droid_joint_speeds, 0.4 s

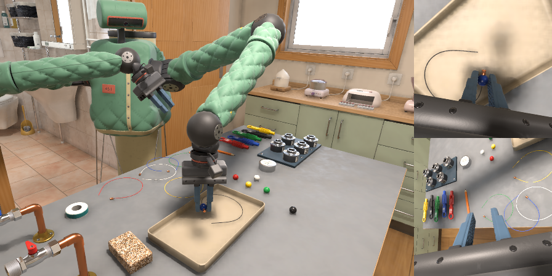R joints 92 12 -79 124 -103 61 -118, 468 291 209, 5 67 -74, 82 -45 -35, 30. L joints -51 132 30 98 110 -57 40, 812 444 34, 9 2 -100, 13 -99 -1, 19. Torso joints 515. Camera 1426 463 459, -94 -3 -35, -4 100 4

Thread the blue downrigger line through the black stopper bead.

[0.00, 0.00, 0.00, 0.00, 0.00, 0.00, 0.00, 0.73, -0.04, 0.01, -0.01, -0.01, -0.01, 0.04, 0.01, 1.00, 0.000]
